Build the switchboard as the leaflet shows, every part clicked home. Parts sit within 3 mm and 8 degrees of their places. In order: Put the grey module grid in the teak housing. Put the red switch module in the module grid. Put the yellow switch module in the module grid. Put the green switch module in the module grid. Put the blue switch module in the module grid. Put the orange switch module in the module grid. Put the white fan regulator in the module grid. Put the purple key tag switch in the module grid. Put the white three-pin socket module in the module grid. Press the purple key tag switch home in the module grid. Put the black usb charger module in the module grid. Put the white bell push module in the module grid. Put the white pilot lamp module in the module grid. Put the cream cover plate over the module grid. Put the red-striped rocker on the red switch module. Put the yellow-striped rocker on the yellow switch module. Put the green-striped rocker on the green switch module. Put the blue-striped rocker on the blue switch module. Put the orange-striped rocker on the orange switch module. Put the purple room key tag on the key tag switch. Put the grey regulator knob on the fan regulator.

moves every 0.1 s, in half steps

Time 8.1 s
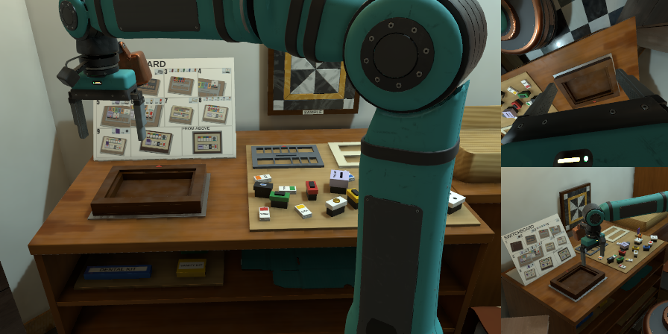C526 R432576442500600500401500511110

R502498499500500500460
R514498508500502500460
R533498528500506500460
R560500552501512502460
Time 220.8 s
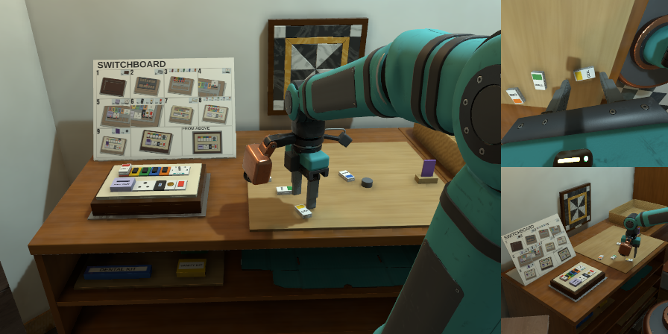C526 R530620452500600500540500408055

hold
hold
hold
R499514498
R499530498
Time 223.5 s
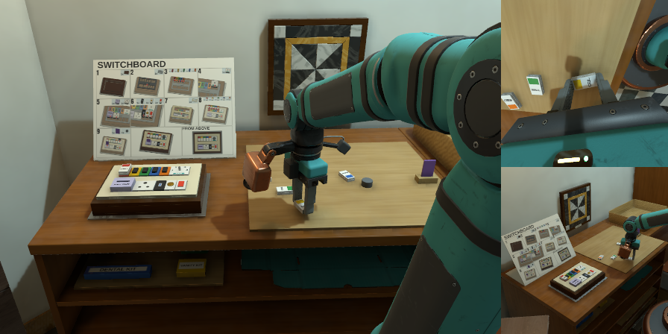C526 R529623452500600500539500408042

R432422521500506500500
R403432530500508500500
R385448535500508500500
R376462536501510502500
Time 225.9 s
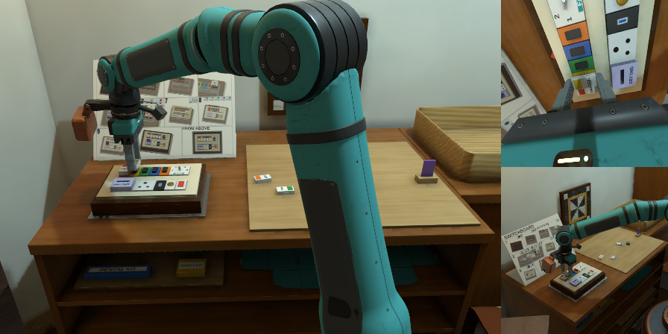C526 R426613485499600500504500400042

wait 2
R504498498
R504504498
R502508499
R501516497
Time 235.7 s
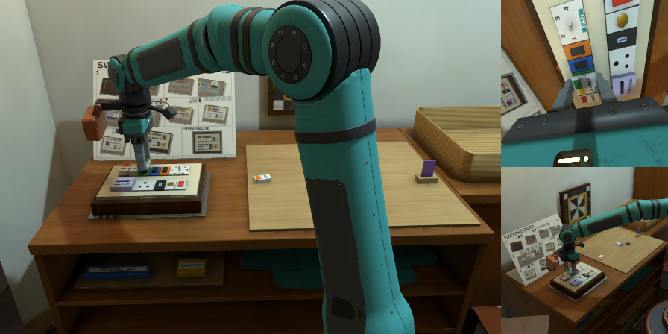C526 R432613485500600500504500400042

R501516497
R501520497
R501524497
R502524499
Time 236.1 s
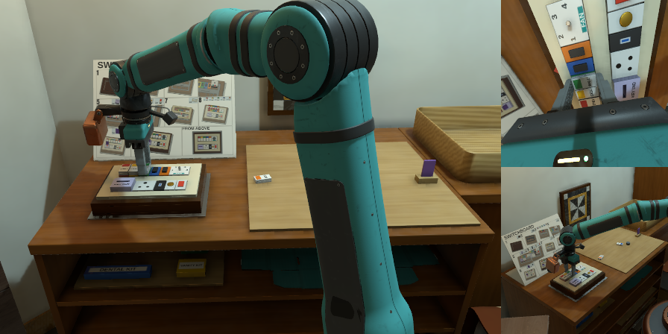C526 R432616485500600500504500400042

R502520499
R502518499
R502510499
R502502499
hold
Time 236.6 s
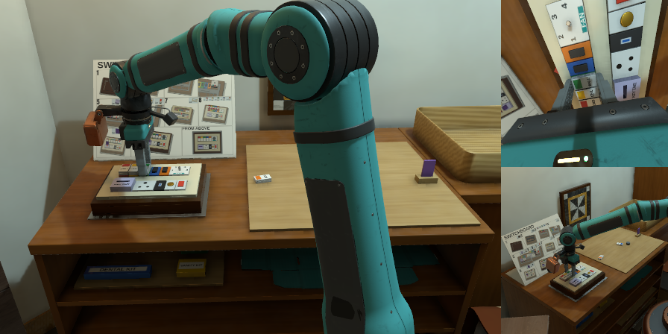C526 R432616485500600500504500400042

hold
hold
R501496497
R501492497
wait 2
R502492499500500500510
hold
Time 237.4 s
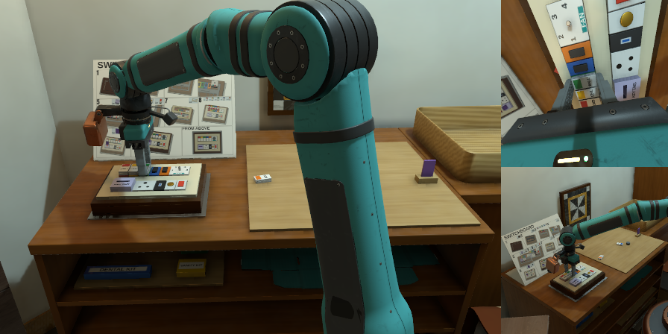C526 R432616485500600500504500400051

hold
hold
hold
hold
R517478498
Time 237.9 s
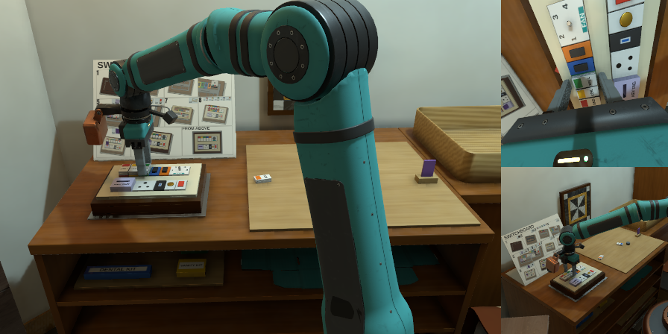C526 R432616485500600500504500400052

R536462499
R573456501501498502500
R607466504500496500503
R631482506500494500500
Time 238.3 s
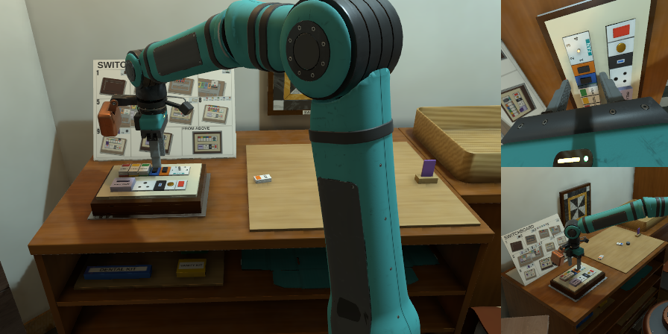C526 R445610486500600500505500400055

R639490509500492500500
R641496508500490500500
R641498508502490499500
R643498507501490497500
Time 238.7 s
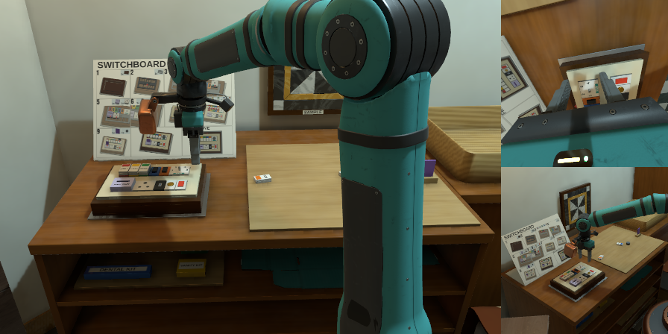C526 R468610487499600500510500401055

R643498509501488497500
R643498509499486498500
R643498509500486500500
R643498507502484499500
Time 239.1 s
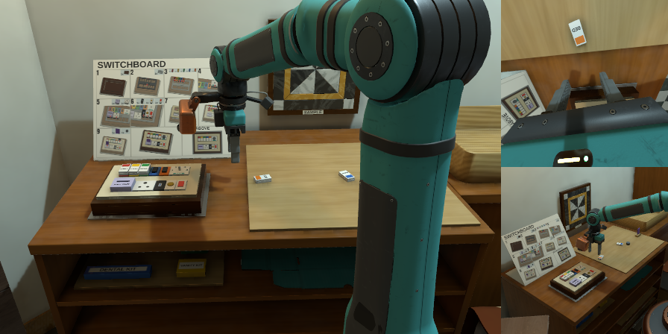C526 R491610489499600500518500402055

R643498507502484499500
R643498509501484497500
R642498509499486498500
R642498509501486497500
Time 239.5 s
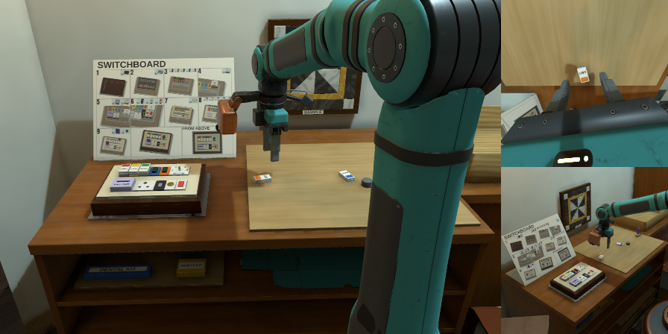C526 R515609491499600500527500404055

R642498509501488497500
R643502509501488497500
R643504509501490497500
R643512507499490498500
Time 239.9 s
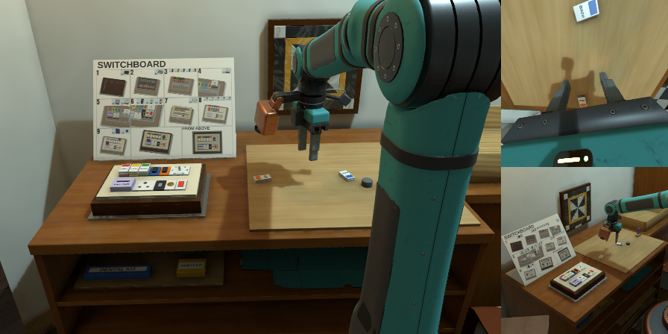C526 R539610493499600500533500406055

R638518507501492497500
R625530507499494498500
R609540507501496497500
R575546505
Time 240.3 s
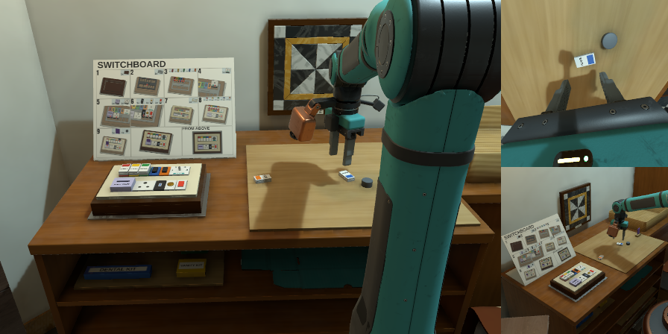C526 R559615494499600500536500407055

R547544502501498497500
R521530500
hold
hold
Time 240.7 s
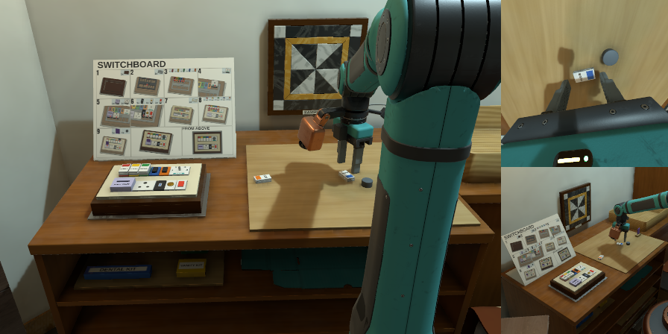C526 R563621494500600500537500407055

R499498498
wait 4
R499498498
hold
hold
R499514498
R499530498
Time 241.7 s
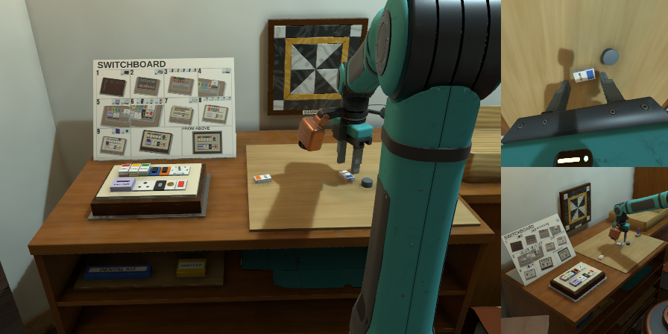C526 R563621494500600500537500407055

R499538498
R500534500
R500520500
hold
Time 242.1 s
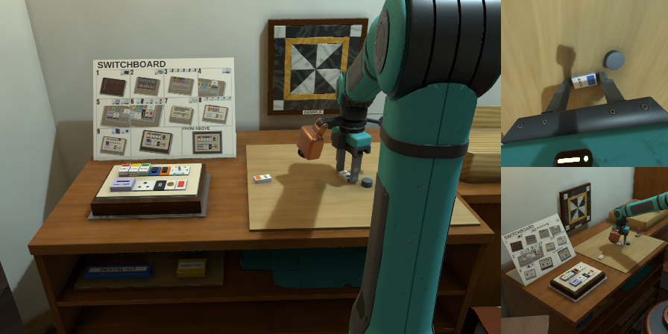C526 R563627494500600500537500407055

hold
R499498498500500500460
R501498497500500500460
R501498497500500500460
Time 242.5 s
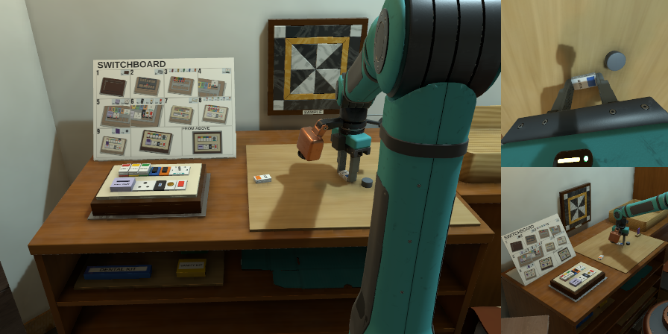C526 R563627495500600500537500407042

R501498497500500500490
R499498498500500500490
R499498498500500500490
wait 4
R495470498500504500500
R485444497500512500500
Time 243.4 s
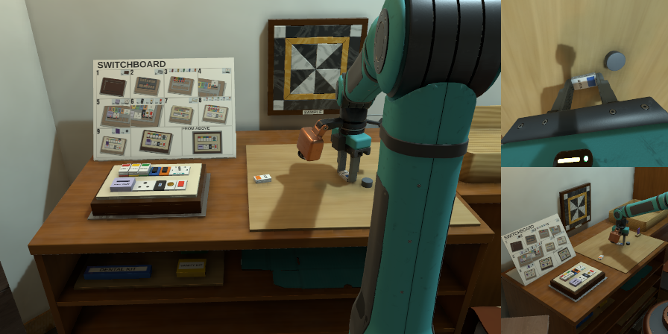C526 R563627494500600500537500407042

R454422495501528502500
R421420493501546502500
R391432491500562500500
R373448489500574500500
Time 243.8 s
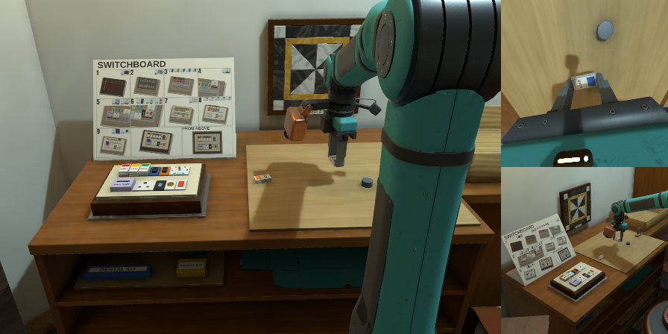C526 R552614494500600500515500401042

R371464488500582500500
R375476488501588502500
R385484490501590502500
R395488491502592504500
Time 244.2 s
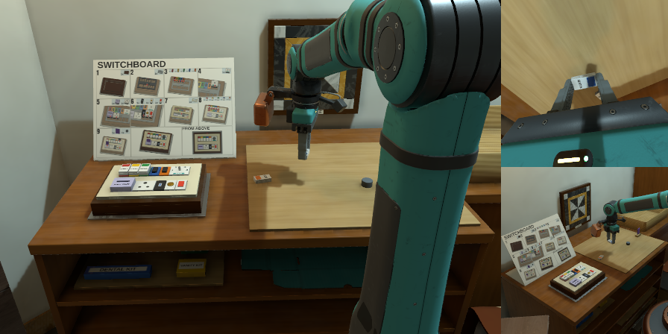C526 R531610492501600500466500406042

R402492492501592502500
R409492492501592502500
R412496493501592502500
R417496493501592502500
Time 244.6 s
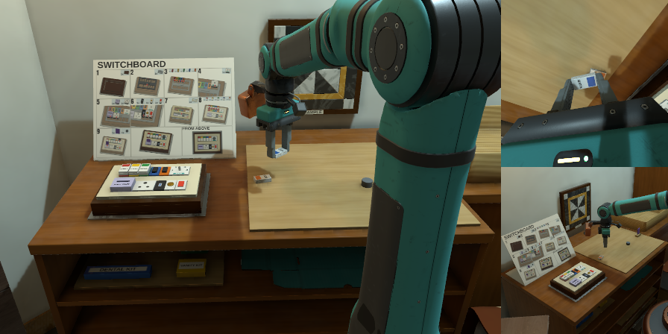C526 R515609491501600500423500437042

R418498492501594502500
R420498491501592502500
R421498493501592502500
R421496493500592500500
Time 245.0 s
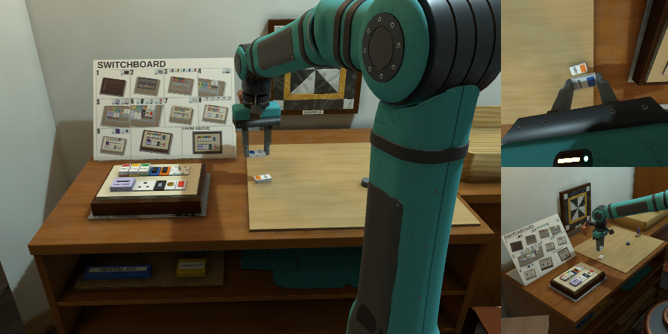C526 R501609490500600500401500486042

R418496492498592501500
R418498492498592501500
R414498492501592502500
R411498491501594502500
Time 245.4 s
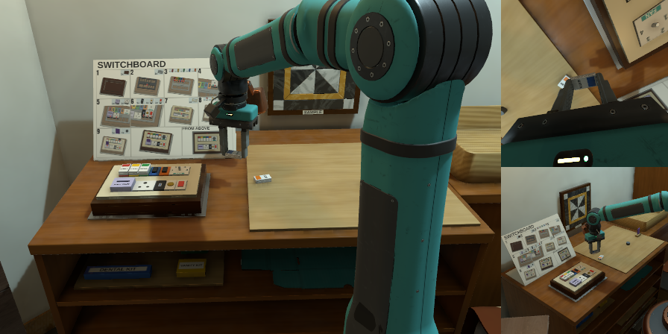C526 R487609489500600500408500539042

R404496491501594502500
R398498489498592501500
R386498491498590501500
R376498490498588501500
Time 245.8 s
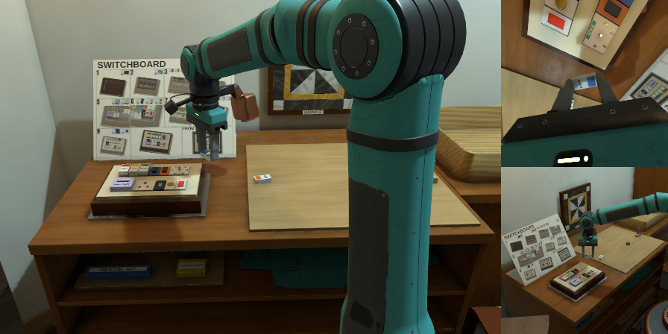C526 R470609487500600500441500581042

R366498488501584502500
R365500487501576502500
R377506487501562502500
R395512491499548503500
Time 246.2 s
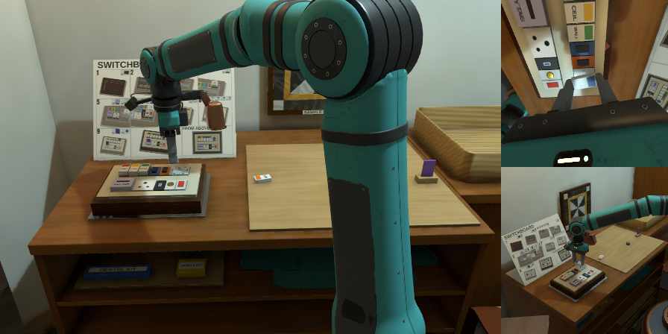C526 R448609486501600501483499599042

R428520494498530501500
R459520495
R485516497
R496506497501502502500
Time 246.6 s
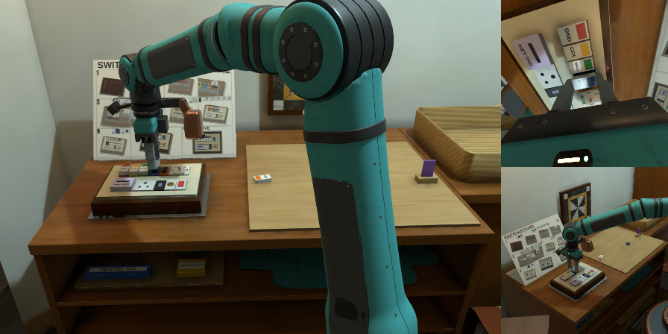C526 R438613485500600500496500600042

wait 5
R504496498
hold
hold
R502498499
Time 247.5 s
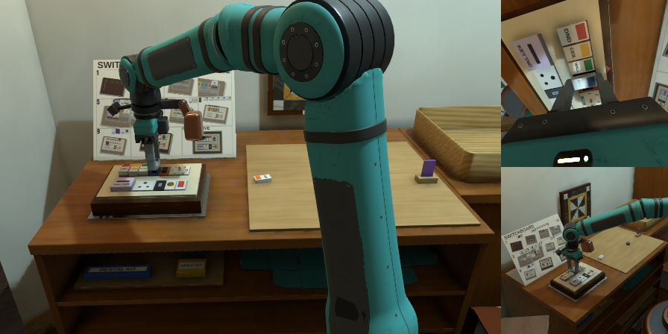C526 R438613485500600500497500600042

R502500499
R502504499
R502510499
R501516497
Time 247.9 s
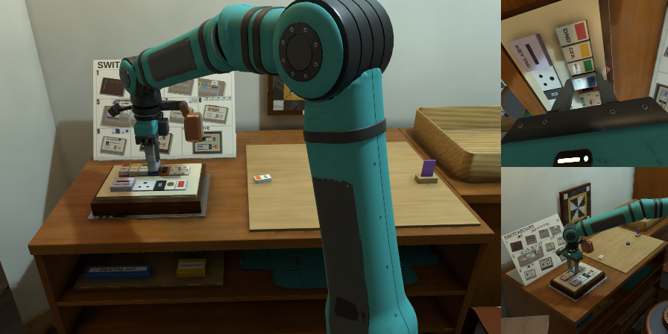C526 R438614485500600500497500600042

R501522497
R501524497
R503526496
R503522496
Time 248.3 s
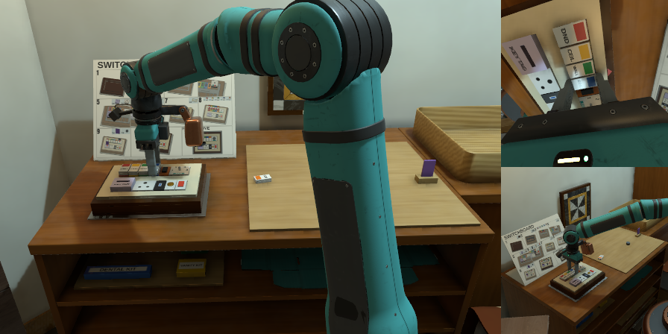C526 R438617485499600501497499600042

R503518496
R503510496
R503504496
R503502496
hold
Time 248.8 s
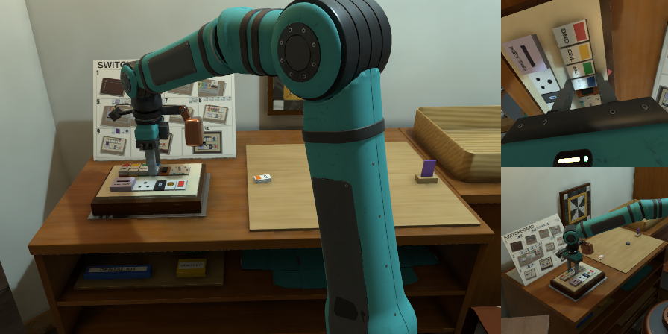C526 R438617485500600500497500600042

hold
R503496496
R504492498
hold
hold
R504490498500500500510
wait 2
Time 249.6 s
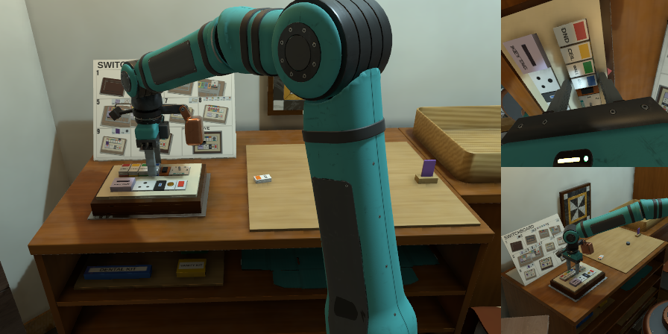C526 R439616485499600500497500600052

hold
R499498498
hold
R501498497
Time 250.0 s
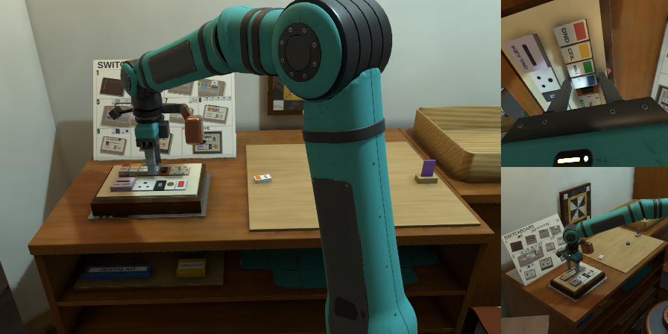C526 R438616485500600500497500600052

hold
hold
R516478500500494500500
R535462501500488500500
R573456504500468500500
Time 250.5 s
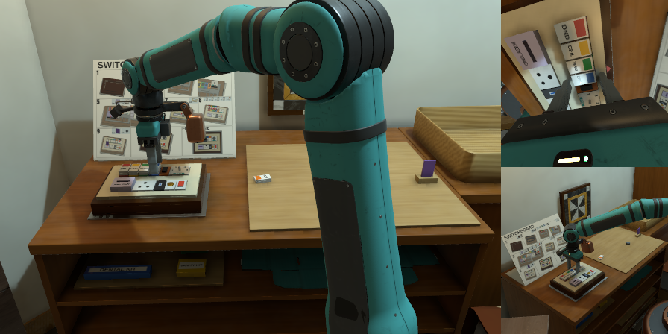C526 R440614485500600500494500600052

R606466506500450500503
R625480507502430499500
R625490507502418499500
R613496507502410499500
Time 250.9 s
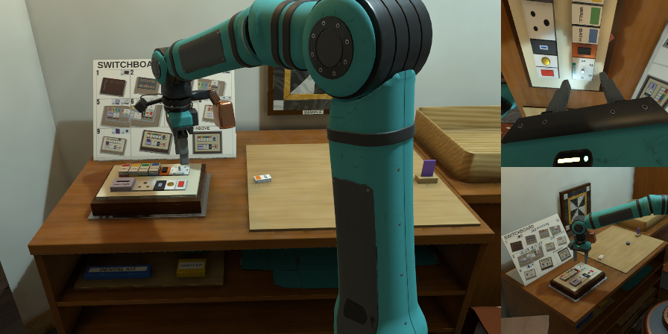C526 R458609487500600500460500592055

R603498505500408500500
R594498506502408499500
R591498505502408499500
R591500505502408499500
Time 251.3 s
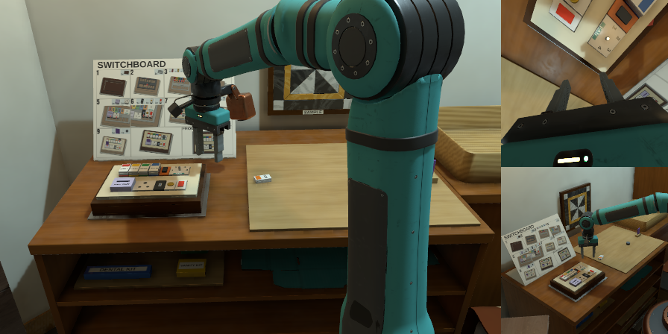C526 R475610488499600500419499558055

R597502507502408499500
R606508506502408499500
R614514509502410499500
R613530507501422497500
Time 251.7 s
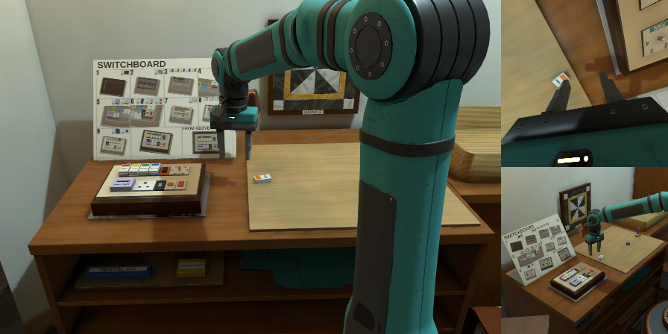C526 R492611490499600500400499508055

R604540507500436500500
R576548502500458500500
R547544502500474500500
R521530500
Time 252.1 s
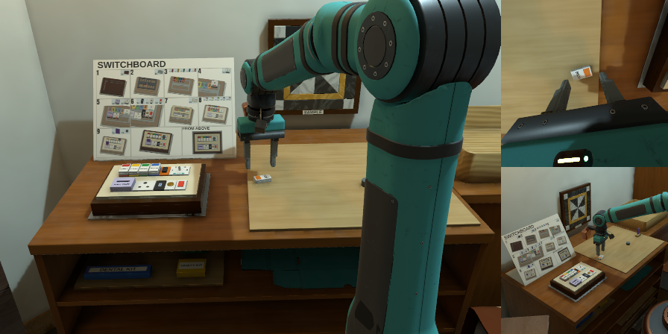C526 R506619491499600500402499478055

hold
hold
hold
R501514497502496499500
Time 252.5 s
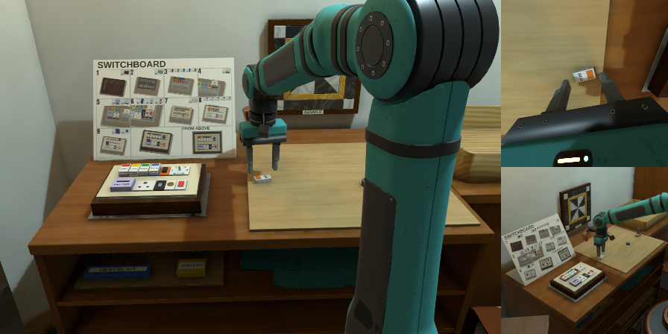C526 R507621491500600500403500476055

R502528499500494500500
R504538498500494500500
R502532499
R503520496
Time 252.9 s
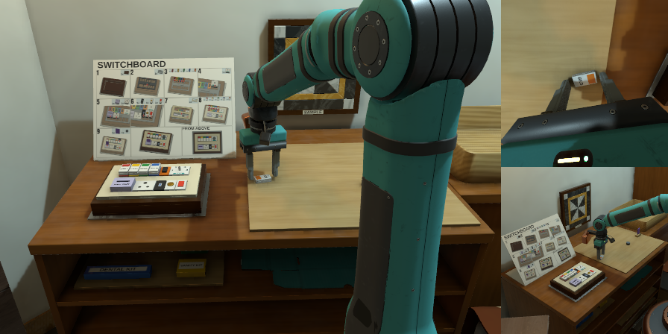C526 R507626491500600500404500473055

R501508497
hold
R502498499500500500460
R502496499500500500460
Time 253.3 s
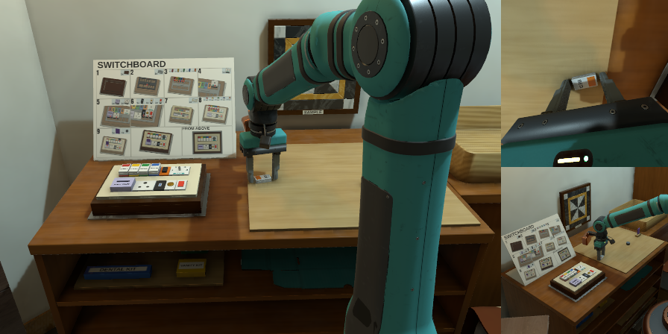C526 R507627491500600500404500473047

R502496499500500500460
R501496497500500500490
R501498497500500500490
R501498497500500500490
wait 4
R499474498502504499500
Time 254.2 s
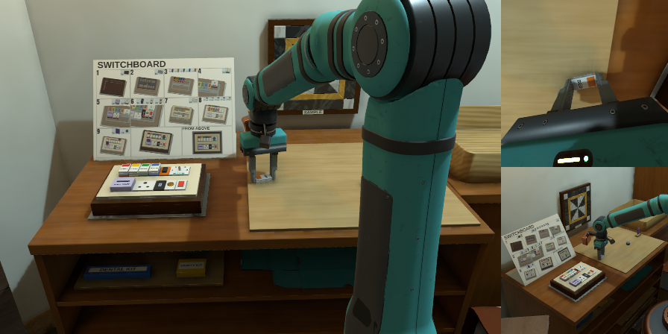C526 R507627491500600500404500473042

R493448499502510499500
R473420496501526502500
R448412492501544502500
R422422490500562500500
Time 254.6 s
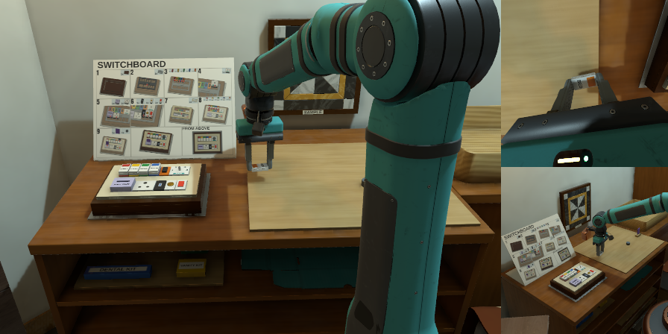C526 R503617491500600500401500485042

R407440489500574500500
R406462490498582501500
R411476491498584501500
R417486490499586503500
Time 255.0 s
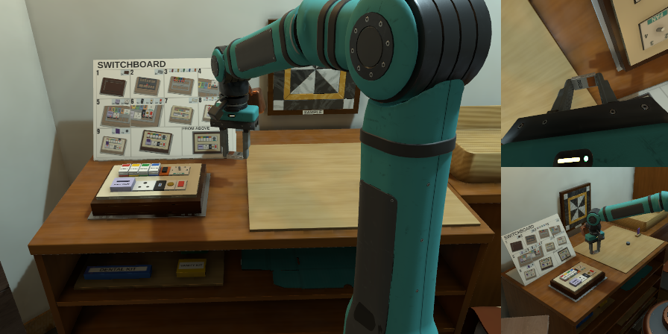C526 R488609489500600500405500530042

R422490490501586502500
R422494490501586502500
R422496490500586500500
R418498492498586501500
